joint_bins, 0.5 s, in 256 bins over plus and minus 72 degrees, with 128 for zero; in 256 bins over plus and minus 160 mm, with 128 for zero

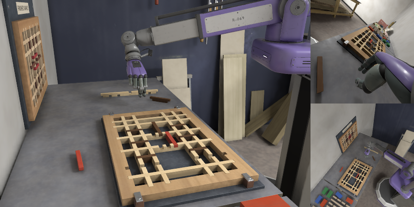R joints 2 78 168 35 -94 -115, 630 83 865, 0 2 -100, -35 93 2, 22, tips 15 29 121, 23 66 123, 6 66 123, -8 31 78, -18 32 70. Torso joints 700. Base. Camera 519 1143 1202, 5 -94 -34, -100 -5 0

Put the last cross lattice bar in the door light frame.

144 129 166 123 119 115 60 128 128 128 128 128 128 128 128 128 128 128 128 128 128 128 128 128 128 128
